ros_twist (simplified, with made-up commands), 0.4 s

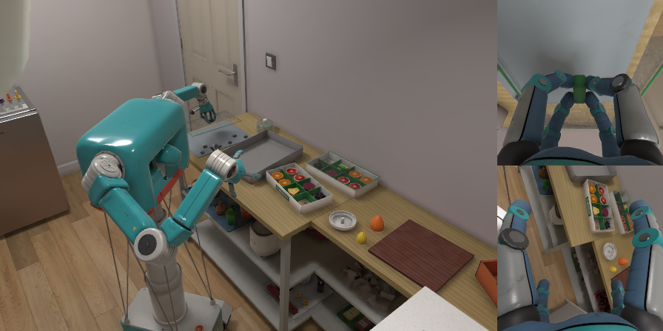R 425 -94 411, -4 77 -64, 100 3 -4, 126, tips 0 -73 123, 72 0 123, 0 72 123, -72 0 123. L -53 843 97, 16 19 -97, -98 -7 -17, 17, tips 0 14 121, 16 0 122, 0 -16 123, -15 0 122. Base. Camera 800 -1171 1172, -25 80 -54, 96 28 -3

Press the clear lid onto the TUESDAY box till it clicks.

right_twist: {linear: {x: 0.000, y: 0.000, z: 0.000}, angular: {x: 0.00, y: 0.00, z: 0.00}}
right_gripper: {position: 0.126}
right_thumb: {thumb_x: 0.000, thumb_y: 0.000, thumb_z: 0.000}
right_index: {index_x: 0.000, index_y: 0.000, index_z: 0.000}
right_middle: {middle_x: 0.000, middle_y: 0.000, middle_z: 0.000}
right_ring: {ring_x: 0.000, ring_y: 0.000, ring_z: 0.000}
left_twist: {linear: {x: 0.165, y: -0.115, z: 0.066}, angular: {x: -0.03, y: 0.07, z: -0.44}}
left_gripper: {position: 0.002}
left_thumb: {thumb_x: 0.000, thumb_y: -0.008, thumb_z: -0.008}
left_index: {index_x: -0.009, index_y: 0.000, index_z: -0.011}
left_middle: {middle_x: 0.000, middle_y: 0.009, middle_z: -0.011}
left_ring: {ring_x: 0.009, ring_y: 0.000, ring_z: -0.011}
cmd_vel: {linear: {x: 0.000, y: 0.000}, angular: {z: 0.000}}
